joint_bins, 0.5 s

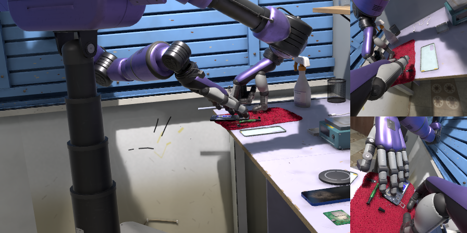R joints 53 36 -62 74 97 -89 -86, 664 -304 10, -11 -6 -99, -47 88 0, 1, tips 29 62 196, 31 103 199, 11 76 130, -17 70 116, -37 68 104. L joints 38 -13 -91 94 4 -101 82, 386 -294 5, -6 2 -100, -98 21 7, 52, tips 97 -182 130, 47 -251 169, 7 -269 177, -31 -254 171, -70 -215 149. Torso joints 536. Camera -1068 -1310 526, 75 62 -25, 62 -78 -7

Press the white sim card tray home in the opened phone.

128 128 127 129 128 126 129 2 128 128 128 128 128 128 128 128 128 128 128 128 128 128 128 128 128 128 128 128 128 128 74 128 128 128 128 128 128 128 129 130 128 128 128 128 128 128 128
